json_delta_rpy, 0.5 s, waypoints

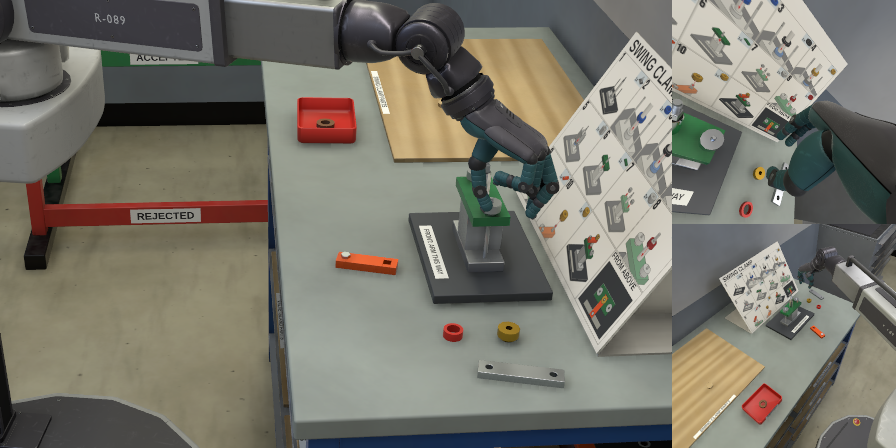R 737 -204 1022, 0 -12 -99, 99 -10 1, 40, tips 14 20 122, 24 75 123, 6 75 123, -9 31 78, -18 32 70. Camera 589 -1377 1661, -5 86 -50, 100 7 3

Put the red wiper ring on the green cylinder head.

{"arm": {"position": {"x": -59.7, "y": -68.8, "z": -93.6}, "rotation": {"roll": 6.6, "pitch": 0.1, "yaw": 14.7}, "thumb": {"thumb_x": 0.2, "thumb_y": 0.1, "thumb_z": 0.0}, "index": {"index_x": 0.1, "index_y": 0.3, "index_z": 0.0}, "middle": {"middle_x": 0.0, "middle_y": -0.6, "middle_z": -0.6}, "ring": {"ring_x": 0.0, "ring_y": -0.2, "ring_z": -0.5}, "little": {"little_x": 0.3, "little_y": 0.3, "little_z": 0.6}}}
